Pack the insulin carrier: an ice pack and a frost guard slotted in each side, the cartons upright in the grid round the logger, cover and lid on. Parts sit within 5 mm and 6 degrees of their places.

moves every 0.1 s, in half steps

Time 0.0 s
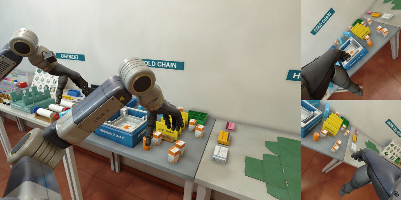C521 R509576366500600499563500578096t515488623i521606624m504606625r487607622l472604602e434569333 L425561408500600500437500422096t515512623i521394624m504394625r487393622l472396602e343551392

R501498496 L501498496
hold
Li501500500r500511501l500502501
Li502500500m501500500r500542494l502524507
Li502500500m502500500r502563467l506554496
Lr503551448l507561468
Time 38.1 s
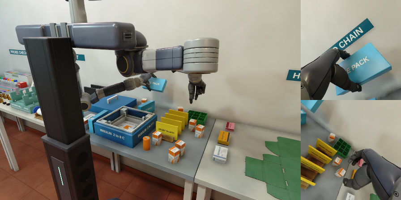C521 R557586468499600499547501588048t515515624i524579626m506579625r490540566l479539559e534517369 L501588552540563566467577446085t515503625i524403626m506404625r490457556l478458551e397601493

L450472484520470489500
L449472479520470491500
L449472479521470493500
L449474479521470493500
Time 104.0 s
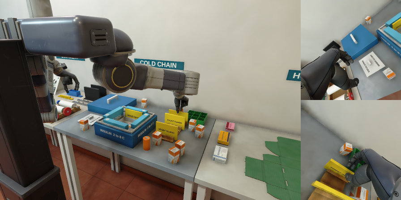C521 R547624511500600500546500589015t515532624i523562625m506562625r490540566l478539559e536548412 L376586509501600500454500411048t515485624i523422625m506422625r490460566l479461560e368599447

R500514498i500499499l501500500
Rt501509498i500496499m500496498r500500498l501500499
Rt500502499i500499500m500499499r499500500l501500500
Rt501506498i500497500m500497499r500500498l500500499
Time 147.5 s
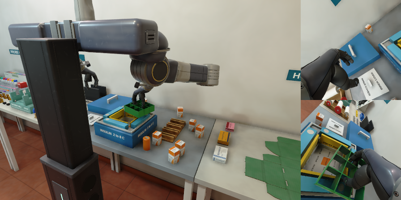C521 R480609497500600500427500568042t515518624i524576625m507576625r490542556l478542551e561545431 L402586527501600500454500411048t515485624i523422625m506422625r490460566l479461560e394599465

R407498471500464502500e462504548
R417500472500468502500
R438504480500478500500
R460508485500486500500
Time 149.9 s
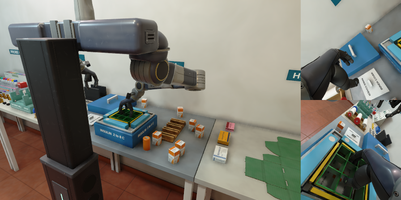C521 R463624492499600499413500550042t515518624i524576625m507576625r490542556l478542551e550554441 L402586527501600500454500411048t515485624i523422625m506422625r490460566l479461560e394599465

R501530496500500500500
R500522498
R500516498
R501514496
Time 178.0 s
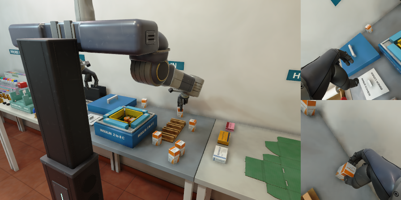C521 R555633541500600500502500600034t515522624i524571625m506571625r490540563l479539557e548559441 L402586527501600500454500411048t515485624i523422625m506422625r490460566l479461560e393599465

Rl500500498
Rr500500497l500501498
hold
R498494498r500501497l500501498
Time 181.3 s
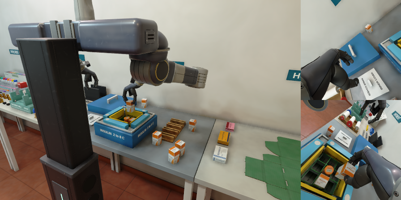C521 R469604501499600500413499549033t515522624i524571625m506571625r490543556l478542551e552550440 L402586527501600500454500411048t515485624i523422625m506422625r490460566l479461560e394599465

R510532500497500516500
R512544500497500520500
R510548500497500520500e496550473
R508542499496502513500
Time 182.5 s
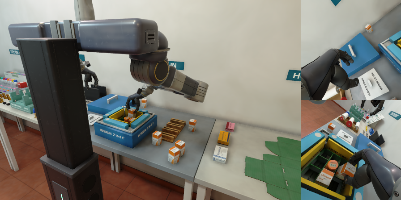C521 R471619502489599498413491549033t515522624i524571625m506571625r490543556l478542551e551563435 L402586527501600500454500411048t515485624i523422625m506422625r490460566l479461560e394599465

R481528491506500479500
R493532495
R501528496e494510501
R503520496
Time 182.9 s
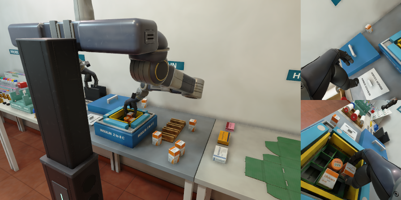C521 R469626501499600500413499549033t515522624i524571625m506571625r490543556l478542551e549561438 L402586527501600500454500411048t515485624i523422625m506422625r490460566l479461560e394599465

hold
hold
R500498498
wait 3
R503500496
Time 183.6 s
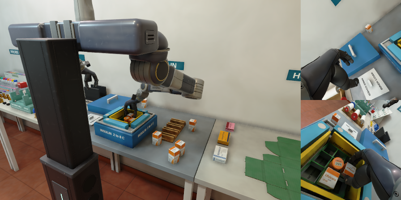C521 R469627501498600500413498549033t515522624i524571625m506571625r490543556l478542551e549562438 L402586527501600500454500411048t515485624i523422625m506422625r490460566l479461560e394599465

hold
hold
R500498498
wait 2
R500500498t500505499i499497499m500497499
R500502498t500499500i500499500m500499500
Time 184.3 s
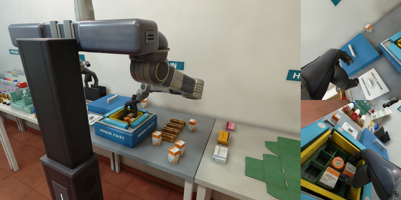C521 R469627501498600500413498549034t515522624i524571625m506571625r490543556l478542551e549562438 L402586527501600500454500411048t515485624i523422625m506422625r490460566l479461560e394599465

R501502496t500498500i500502500m500502500
R501498496t500498500i500503500m500503500
R501482496t500497500i500504500m500504500
R505462497t500496500i500505500m500505500r500499502l500499501
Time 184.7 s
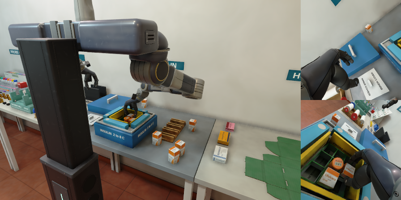C521 R469625501499600500413499549041t515518624i524574625m506574625r490543556l478542551e549562438 L402586527501600500454500411048t515485624i523422625m506422625r490460566l479461560e394599465

R516440488r501496504l500500503
R530428475498500502500r500499505l500499504e537464482
R554440456496500501500m500501500r500499503l501497504e551468458
R574464441493500503500i500501500m500501500r500501505l501498505e556486432
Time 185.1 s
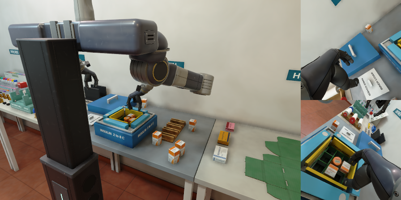C521 R478612495498600499413499549046t515516624i524577625m507578625r490541561l478539556e557555433 L402586527501600500454500411048t515485624i523422625m506422625r490460566l479461560e393599465

R584482433493502503500e555498414
R588494431493502503500e547502408
R586500431493500503500r500500502l500500502e540502403
R586500433491500503500t500499500e530504404
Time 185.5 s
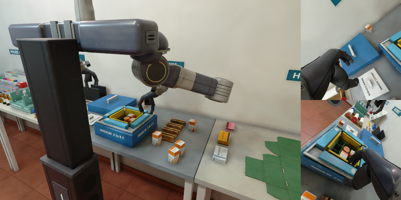C521 R497611480495600494414498551047t515516624i524578625m507578625r490541565l478539559e567555412 L402586527501600500454500411048t515485624i523422625m506422625r490460566l479461560e393599465

R586500433491502503500r500499501e522500404
R586500433491502503500r500499501e515498405
R588500433493500503500e509496410
R586502433493500503500i500501500m500501500e504494415
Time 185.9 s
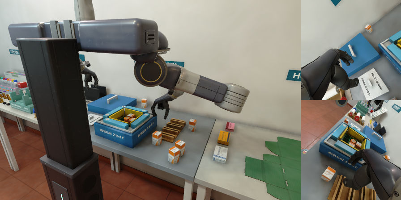C521 R516611465492599490414499552048t515515624i524578625m507578625r490540566l478539560e571555390 L402586526501600500454500411048t515485624i523422625m506422625r490460566l479461560e394599465

R588502433491502503500e499490421
R588500433491502503500e493490428
R586500435493500503500e492488436
R586500435493500503500e491486444
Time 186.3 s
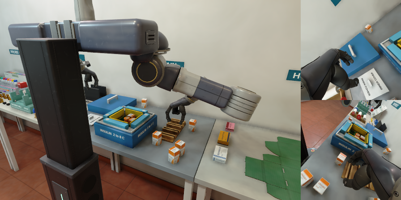C521 R535611450489598485415499552049t515515624i524579625m507579625r490540566l478539560e570553373 L402586526501600500454500411048t515485624i523422625m506422625r490460566l479461560e394599465

R586500433491502503500e490486450
R586500435491502503500e491486458
R581500438493500503500e493486468
R574500443494500501500e496486477
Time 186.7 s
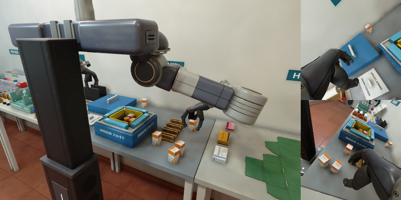C521 R553611436487597480415499553049t515515624i524579625m507579625r490540566l478539560e567550363 L402586526501600500454500411048t515485624i523422625m506422625r490460566l479461560e394599465

R553504458e496492485
R533508473496500501500e499498496
R514506486
R503502496
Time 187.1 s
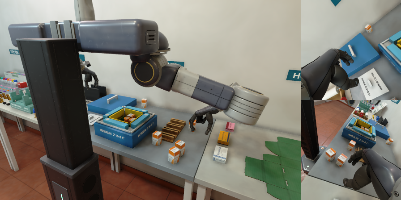C521 R560612431486596478416499554049t515515624i524579625m507579625r490540566l478539560e567549361 L402586526501600500454500411048t515485624i523422625m506422625r490460566l479461560e393599465

R498500500500500498500
hold
B500501499
B501508492
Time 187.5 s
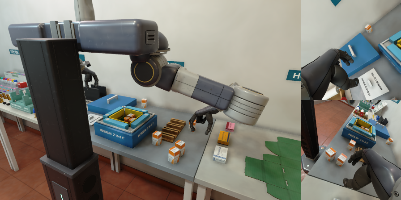C521 R560613431486597478416500554049t515515624i524579625m507579625r490540566l478539560e566549361 L402586527501600500454500411048t515485624i523422625m506422625r490460566l479461560e393599465

B502520478
B503534463
B504546452
B505554444
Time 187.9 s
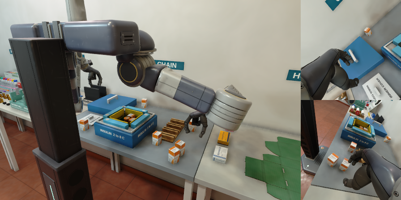C521 R550613426483597480423500564049t515515624i524579625m507579625r490540566l478539560e551549356 L405586540501600500443501417048t515485624i523422625m506422625r490460566l479461560e389599477

B506557440
B506556441
B505551447
B504542455
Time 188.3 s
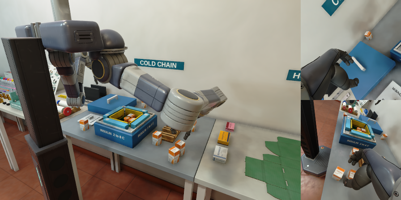C521 R533612422481597483435500576049t515515624i524579625m507579625r490540566l478539560e522549352 L410586559501600500430500428048t515485624i523422625m506422625r490460566l479461560e384599500

B503529467
B502515482
hold
hold
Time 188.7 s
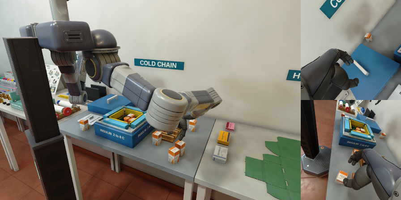C521 R529612420480597484439500579049t515515624i524579625m507579625r490540566l478539560e512549352 L413586564501600500427500432048t515485624i523422625m506422625r490460566l479461560e384599508

hold
hold
hold
hold
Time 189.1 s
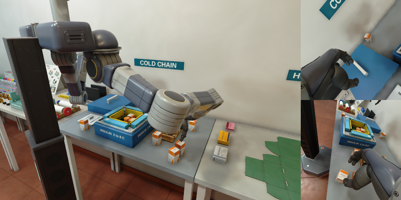C521 R530612420480597484439500579049t515515624i524579625m507579625r490540566l478539560e512549351 L413586563501600500427500432048t515485624i523422625m506422625r490460566l479461560e384599508

hold
hold
hold
hold
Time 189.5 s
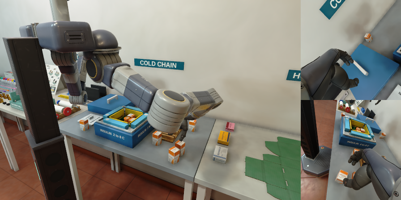C521 R530612420480597484439500579049t515515624i524579625m507579625r490540566l478539560e512549352 L413586563501600500427500432048t515485624i523422625m506422625r490460566l479461560e384599508

R496514499
R496530499
R496548499
R496562497e500526512
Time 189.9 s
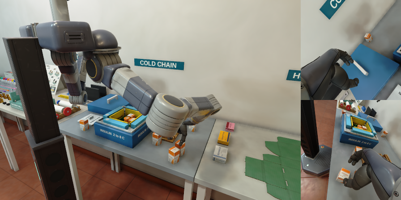C521 R529621420479597484439500579049t515515624i524579625m507579625r490540566l478539560e511553353 L413586563501600500427500432048t515485624i523422625m506422625r490460566l479461560e384599508

R496562497
R498552498500498500500t500503500i500496500m500496500
R498540498t501504500i500498500m500498500l501500499
R498530500t500503500i500497500m500497500l501500500
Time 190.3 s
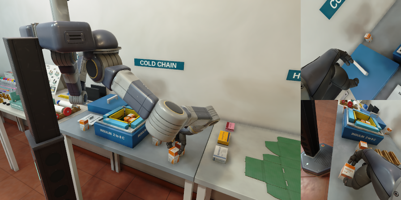C521 R529632419479596484438500578044t515518624i524576625m507577625r490540566l479539559e511558355 L413586563501600500427500432048t515485624i523422625m506422625r490460566l479461560e384599508

R498516500t500503500
Rt501507499i500497500m500496499r500500498l500500498
Rt500499500i500499500m500499500r499500500l499500500
Rt500502500i500497500m500496500l500500501
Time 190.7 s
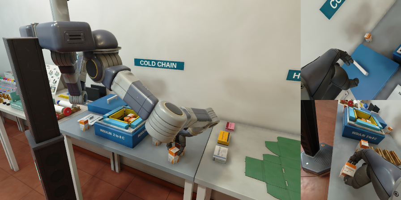C521 R529633420479597484438500578038t515521624i524574625m507574625r490540565l478539559e511560356 L413586563501600500427500432048t515485624i523422625m506422625r490460566l479461560e384599508

Rt500503500i500496500m500496500r500500501l500500501
Rt500504500i500496500m500495500
Rt500498500i500499500m499500500
Rt500503500m500498500
Rt500508499i499498500m500497499r500500497l501500498
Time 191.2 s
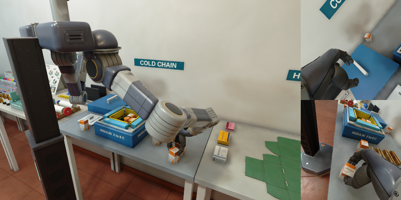C521 R529633420479597484438500578036t515520624i524572625m506572625r490540566l478539560e511559356 L413586563501600500427500432048t515485624i523422625m506422625r490460566l479461560e384599508

Rt501512498i499496499m500495498
Ri499495499r500500497l501501497
Rt501511498i500494499m500493498r500500497
Rr500500497l501500498
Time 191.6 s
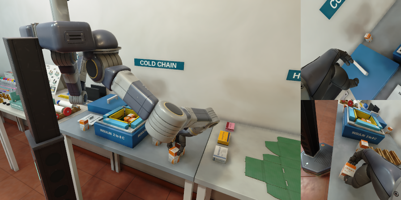C521 R529633420480597484438500578033t515523624i523571625m506571625r490540562l479540557e511559356 L413586563501600500427500432048t515485624i523422625m506422625r490460566l479461560e384599508

Rt500511498r500500497l500500498
Rr500500497l500500498
hold
R496500499r500501497l500501498
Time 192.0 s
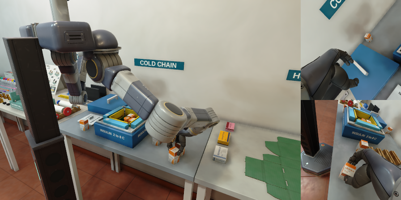C521 R529633420479597484438500578033t515523624i524571625m507571625r490540559l479540554e511559356 L413586563501600500427500432048t515485624i523422625m506422625r490460566l479461560e384599508

R496500501
hold
Rt501511498r499501499l500501498
hold
hold
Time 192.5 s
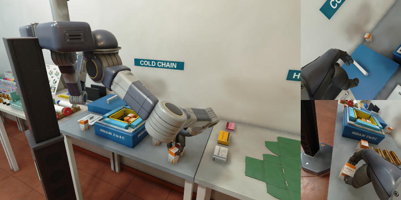C521 R529633420480597484438500578033t515523624i524571625m507571625r490542557l478542551e511560356 L413586563501600500427500432048t515485624i523422625m506422625r490460566l479461560e384599508

R496480499r500502499
R496460501500502500500e504478490
R491434505500504500500e503466484
R484414514500506500500e499462480
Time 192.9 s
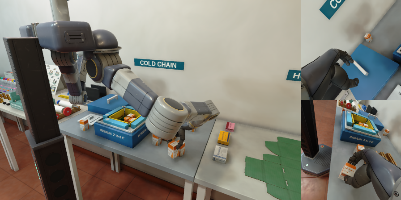C521 R528622421479597484439500580033t515523624i524571625m507571625r490543556l478542551e511555353 L413586563501600500427500432048t515485624i523422625m506422625r490460566l479461560e384599508

R471406526500512500500e495466479
R457410538500518500500e493470481
R445428554500524500500e492480485
R435448564500530500500e495490491
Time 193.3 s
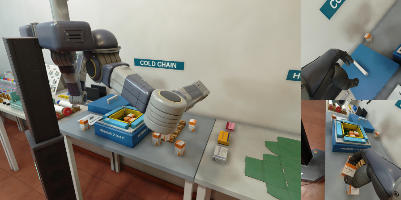C521 R518605431478597487452501588033t515523624i524571625m507571625r490543556l478542551e510549349 L413586563501600500427500432048t515485624i523422625m506422625r490460566l479461560e384599508

R428468571502532502500e498498498
R423484575502534502500e503502505
R421494576500536500500e512502512
R423498577500536500500e524500524
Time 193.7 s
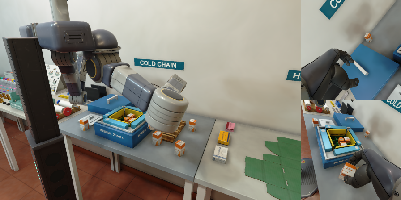C521 R501602448475597493476501597033t515523624i524571625m507571625r490543556l478542551e511548350 L413586563501600500427500432048t515485624i523422625m506422625r490460566l479461560e384599508

R423500577500536500500
R421502576500536500500
R421500576502534500500
R420498578502534500500e538558593
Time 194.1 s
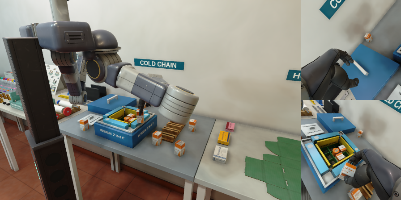C521 R485602465474597499502501600033t515523624i524571625m507571625r490543556l478542551e520549362 L413586563501600500427500432048t515485624i523422625m506422625r490460566l479461560e384599508

R420498578502536500500e522588613
R422498579502538498500e507598631
R423498577502538498500e490594648
R425498577502536500500e472580658
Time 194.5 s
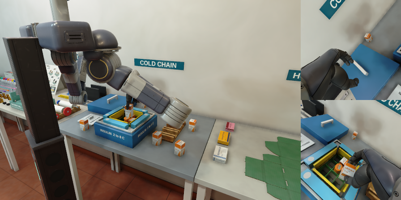C521 R467602483475597507528500596033t515523624i524571625m507571625r490543556l478542551e523569390 L413586563501600500427500432048t515485624i523422625m506422625r490460566l479461560e384599508

R427500573500534500500e459562653
R433502566500532500500e451542640
R446506548502524500500
R465508531502516498500
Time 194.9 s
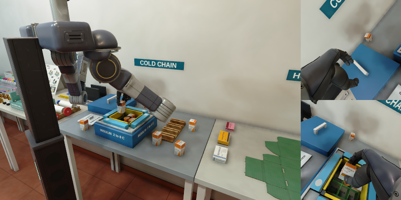C521 R455603497477597512548500588033t515523624i524571625m507571625r490543556l478542551e513579419 L413586564501600500427500432048t515485624i523422625m506422625r490460566l479461560e384599508

R484504512
hold
R501500496
hold
